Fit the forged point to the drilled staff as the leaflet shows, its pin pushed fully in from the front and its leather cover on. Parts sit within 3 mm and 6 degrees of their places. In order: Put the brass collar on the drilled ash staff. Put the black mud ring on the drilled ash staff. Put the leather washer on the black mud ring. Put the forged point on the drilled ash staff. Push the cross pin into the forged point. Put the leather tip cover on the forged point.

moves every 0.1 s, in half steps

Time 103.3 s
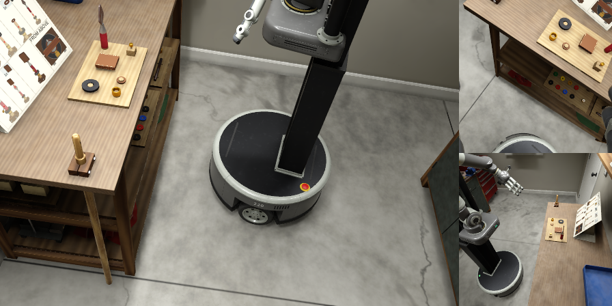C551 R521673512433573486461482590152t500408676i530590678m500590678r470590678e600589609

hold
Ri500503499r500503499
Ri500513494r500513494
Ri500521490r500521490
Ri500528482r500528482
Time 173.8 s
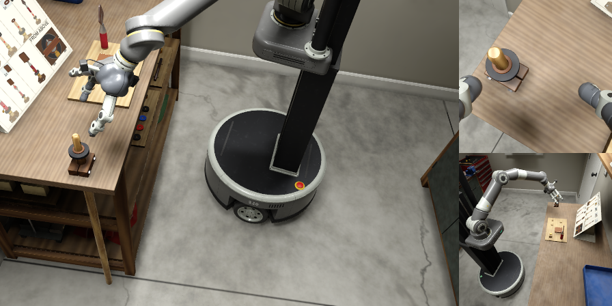C551 R434725460446582480462498593099t500432676i530625657m500555678r470624658e543643534

R526506597498508506500t500509500m500488500
R526510604498508506500t500509500m500488500
R526512604498508506500t500510500m500488500
R525512601500508506500t500510500m500488500
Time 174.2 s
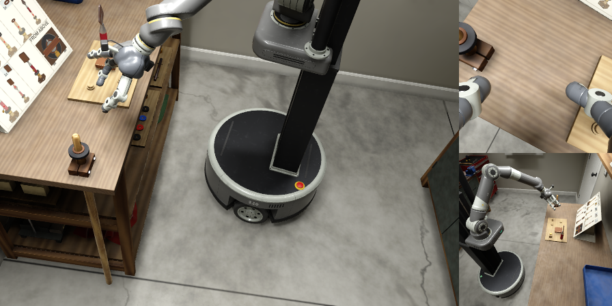C551 R439727480441578481467498594079t500441676i530625657m500543678r470624658e554629543

R522514603500508506500t500510500m500489500
R520516604498508506500t500509500m500495500
R515516604499508504500t500511500m500496500
R512516603501506504500t500512500m500498500
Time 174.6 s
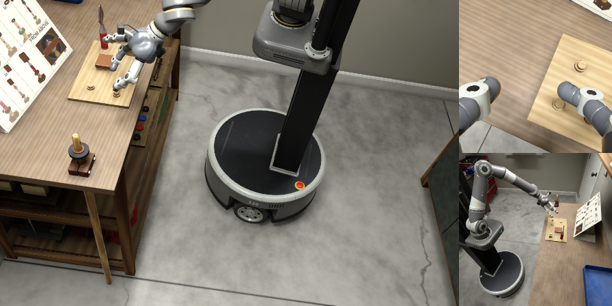C551 R444730505436575483473498596057t500453676i530625657m500533678r470624658e561621550

R509518604500506506500t500512500
R507518604498506506500t500508500
R503518604499506504500t500502499i500498502m500494499r500499500
R496518606501506504500t500505499i500501500m500499500r500501499
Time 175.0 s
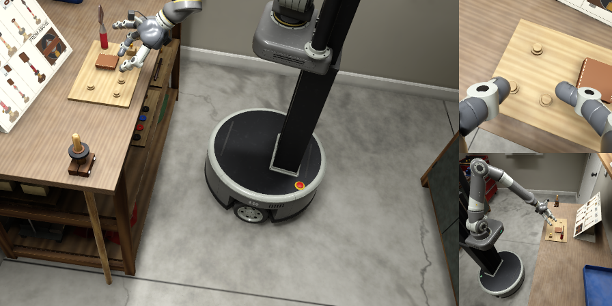C551 R446734528432572485477498597045t500461676i530624657m500530678r470622660e563617556

R493518603501504504500t500503499i500499501m500497499r500501499
R486520603499504504500t500501500i500500499m500502500r500504496e473494529
R478520602499504504500t500501500m500501500
R471520598499504502500t500503499i500500499m500496499r500501499
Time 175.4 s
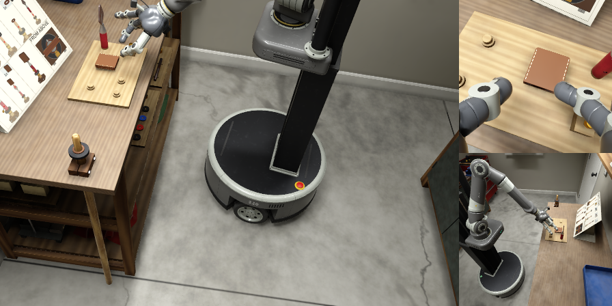C551 R442738551430570486479498598043t500463676i530620661m500530678r470621661e558616562

R467518599499504502500t500504499i500498502m500494499r500497502
R461516597499504504500i500496503m500494499r500495504e450508530
R459516590t500501501i500508493m500505501r500505496e449512525
R464514568499502502500i500506495r500506495
